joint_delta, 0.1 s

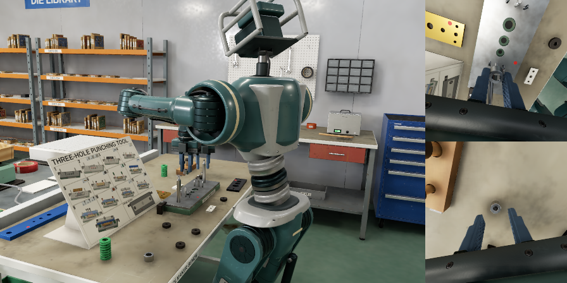R joints 86 36 -121 55 -72 61 -130, 572 -348 52, 0 0 -100, -57 -82 0, 40. L joints 91 7 -105 94 -89 76 20, 391 -40 142, -1 1 -100, -92 -39 0, 22. Torso joints 471. Base. Camera -595 982 561, 63 -75 -21, -77 -64 2

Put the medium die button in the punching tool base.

R500500500500500500501500 L451436478421470470467478 B500500500
